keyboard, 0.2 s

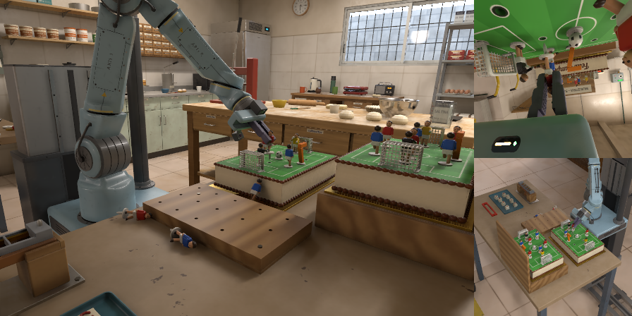R 85 157 762, 58 64 -50, 65 0 76, 9. Base. Camera 286, 0 27 96, 100 -1 0

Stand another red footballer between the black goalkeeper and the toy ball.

> f2 s1 i1 j1 x9
